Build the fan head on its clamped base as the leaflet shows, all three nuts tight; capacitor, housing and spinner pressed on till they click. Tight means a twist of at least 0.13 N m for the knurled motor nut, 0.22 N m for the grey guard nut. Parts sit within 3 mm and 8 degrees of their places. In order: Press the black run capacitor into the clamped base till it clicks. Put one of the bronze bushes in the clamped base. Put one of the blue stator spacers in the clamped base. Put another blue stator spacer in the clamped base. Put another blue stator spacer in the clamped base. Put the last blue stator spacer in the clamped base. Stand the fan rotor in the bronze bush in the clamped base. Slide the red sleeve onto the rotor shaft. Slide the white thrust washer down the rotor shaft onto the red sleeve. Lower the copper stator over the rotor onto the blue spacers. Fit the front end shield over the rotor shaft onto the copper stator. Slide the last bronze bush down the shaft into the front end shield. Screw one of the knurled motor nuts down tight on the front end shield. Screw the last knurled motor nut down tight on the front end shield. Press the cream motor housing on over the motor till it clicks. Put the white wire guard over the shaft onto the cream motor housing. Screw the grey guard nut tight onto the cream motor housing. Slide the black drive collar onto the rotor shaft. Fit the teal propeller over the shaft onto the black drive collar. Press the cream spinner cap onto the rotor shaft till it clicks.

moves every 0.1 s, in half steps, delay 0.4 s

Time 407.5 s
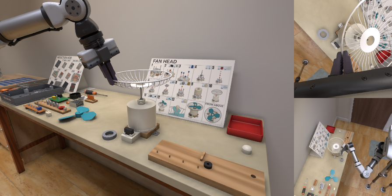C518 R470533378529593523573463558004e368504346

R500518500
hold
hold
R500506500
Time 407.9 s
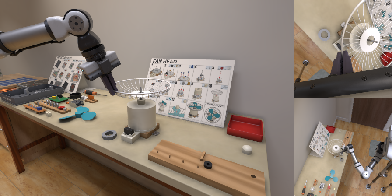C518 R470542378528593522573464558004e368509345

R500516500
R500520500
R500516500
R500508500
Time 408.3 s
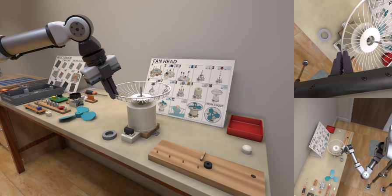C518 R470545378528593522573464558004e368510345

hold
R500500500
hold
hold
